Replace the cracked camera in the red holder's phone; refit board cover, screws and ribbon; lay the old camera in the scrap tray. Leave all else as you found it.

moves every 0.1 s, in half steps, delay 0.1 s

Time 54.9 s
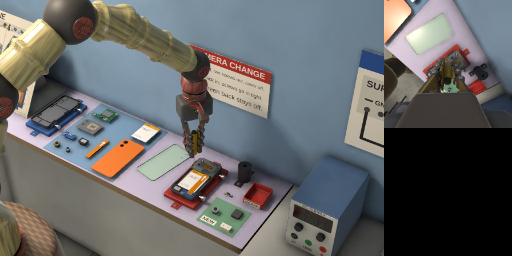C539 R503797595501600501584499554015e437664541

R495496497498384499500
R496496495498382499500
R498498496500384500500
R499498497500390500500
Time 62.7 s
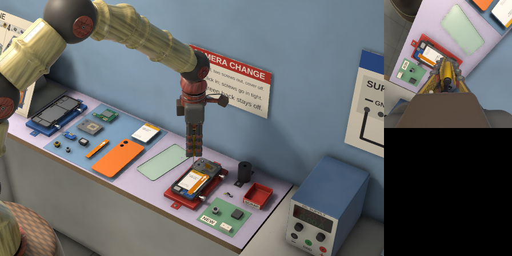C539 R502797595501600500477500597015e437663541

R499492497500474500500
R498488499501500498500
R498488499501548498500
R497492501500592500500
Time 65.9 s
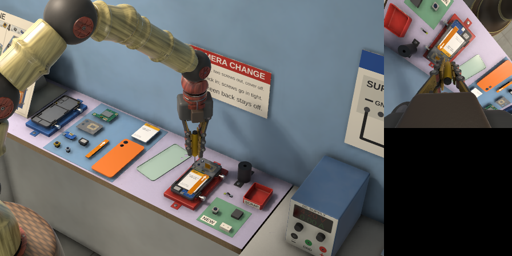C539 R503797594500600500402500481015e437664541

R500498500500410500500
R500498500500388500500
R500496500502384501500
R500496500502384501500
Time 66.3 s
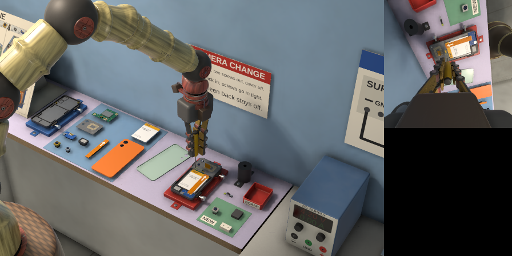C539 R503797595500600499441500420015e437664542

R498496499500384500500
R497498501501384498500
R497496501501384498500
R497496501500384500500
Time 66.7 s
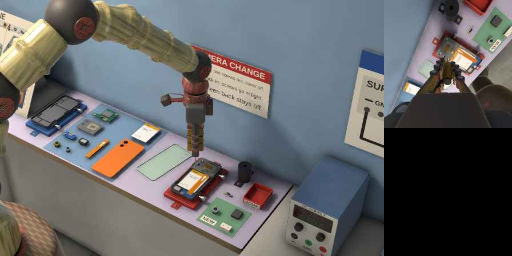C539 R503797595501600500532500405015e437664541

R497496501500382500500
R497498501500382500500
R497496498498384499500
R497496498498384499500
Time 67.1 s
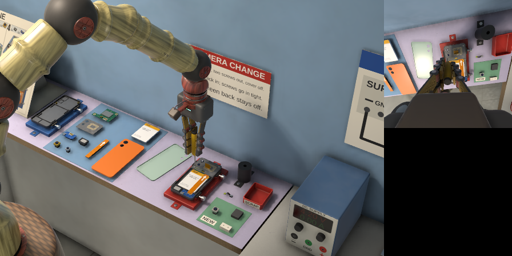C539 R503797595501600500588499452015e437664542

R496496499500384500500
R496498499500384500500
R497496498500384500500
R497496498500382500500
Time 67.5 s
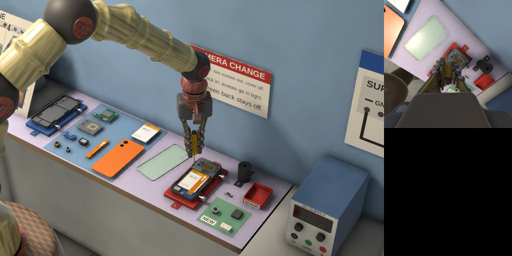C539 R503797595501600500589499545015e437664542

R498496496500382500500
R498498496501384498500
R498496496501384498500
R498496496499384497500
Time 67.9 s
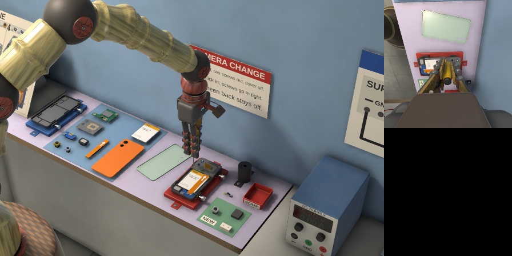C539 R502797595500600501535499594015e437664541

R498496496498388499500
R499498497498414499500
R499496497500446500500
R498492499501476498500
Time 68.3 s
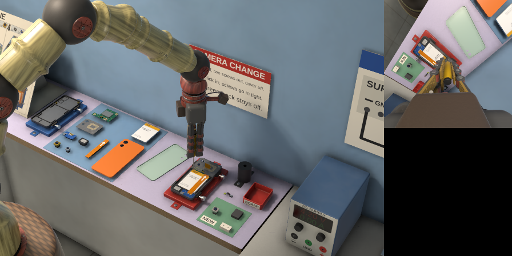C539 R502797595500600500471500596015e437664541

R498488499501500498500
R498488499500548500500
R498492499502594501500
R499498502502616501500
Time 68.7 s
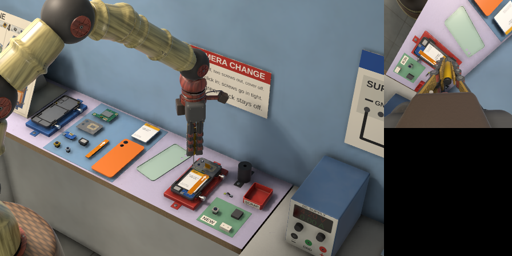C539 R502796595501600501504499600015e436663541

R499498502500618500500
R500498500499618502500
R500496500500620500500
R500496500500620500500
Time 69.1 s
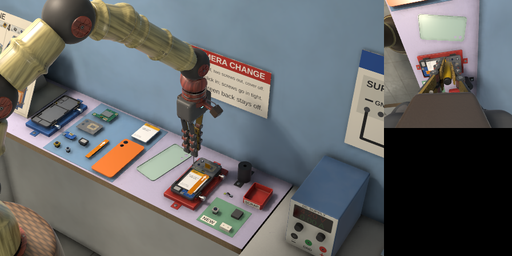C539 R503796595501600500579499561015e436663541

R500496500500620500500
R501496498500620500500
R499496497500620500500
R499496497500620500500
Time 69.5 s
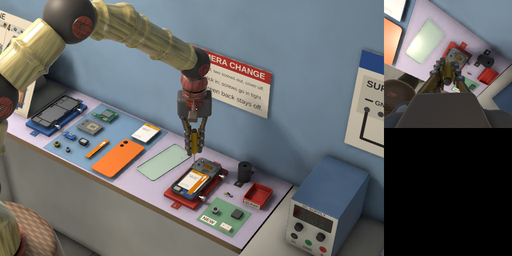C539 R503796595501600500598499478015e436664541

R499498497502620501500
R501498496502620501500
R501496496500620500500
R499496497500620500500
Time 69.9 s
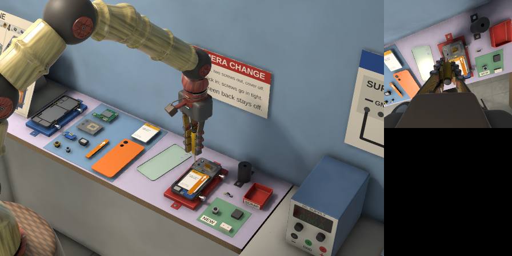C539 R503796595501600500545500411015e437664541

R498496496500620500500
R498496496500620500500
R498496496500620500500
R497496498500620500500
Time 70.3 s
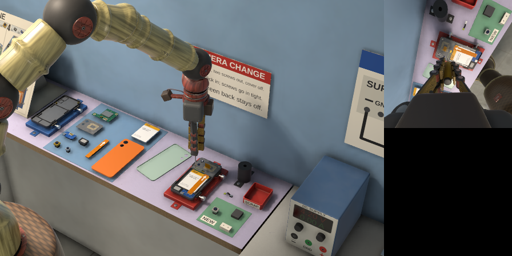C539 R503796595500600500460500408015e437664541

R497496498500620500500
R497496498500620500500
R497498498500612500500
R497502498501570498500
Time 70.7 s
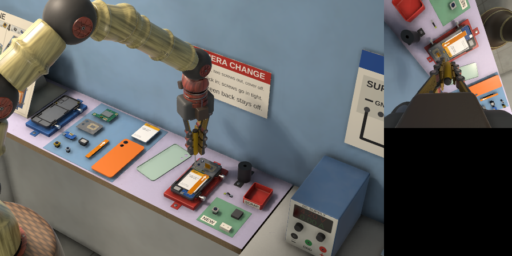C539 R503796594500600500403500478015e437664541

R497506498501526498500
Re515500514
hold
R500496500500500500500
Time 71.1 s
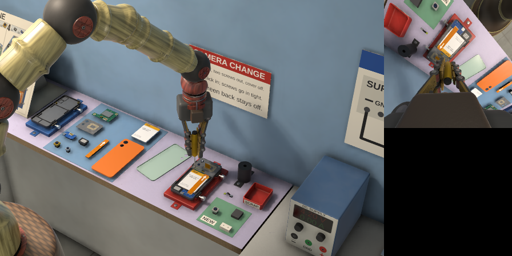C539 R503797594501600500402501482015e437663541

hold
R498494499
R497484498
R498472496
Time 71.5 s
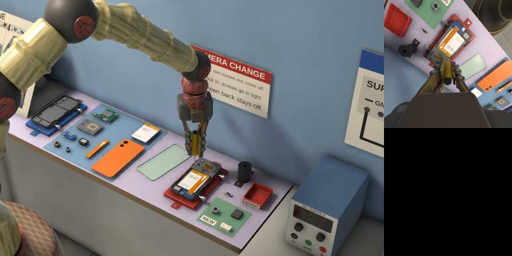C539 R503796594501600500402501482015e437663541

R497468491502496501500
R493470481502490501500
R487480465500482500500
R483490450498474499500
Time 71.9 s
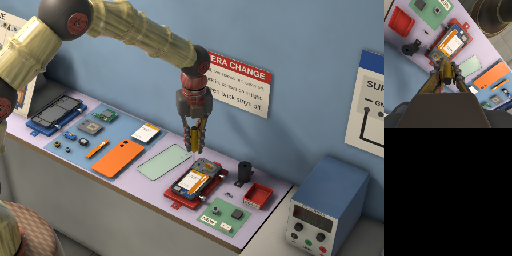C539 R502791591500600501403500475015e434659537

R483496453498476499500
R488498468499484502500
R493500486499492502500
R498498496
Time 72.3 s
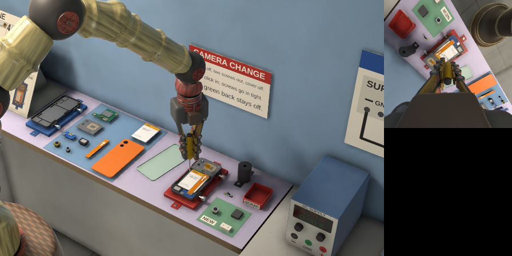C539 R499791584500600500407500463015e432657534

hold
hold
hold
hold
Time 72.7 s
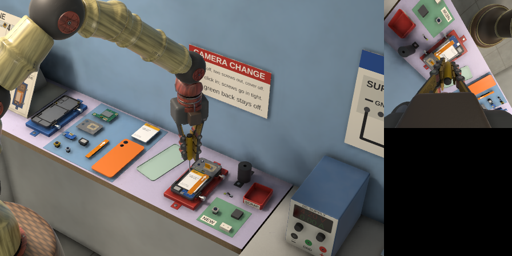C539 R499791584500600500407500463015e432656534

R502498508500498500500
R506498523
R511500541500498500500
R513502549
